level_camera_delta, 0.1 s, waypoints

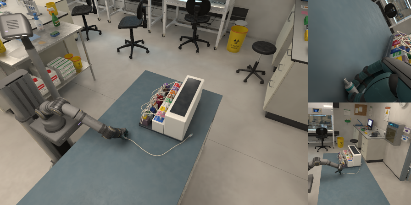R -214 1113 723, 19 98 -8, 37 1 93, 8, tips 13 29 104, 20 51 105, 5 50 105. Base. Camera 1977, -1 72 69, 100 1 0

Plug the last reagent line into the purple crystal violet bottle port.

R480506430499491501492t501515494i499493497m500494497 B500499500
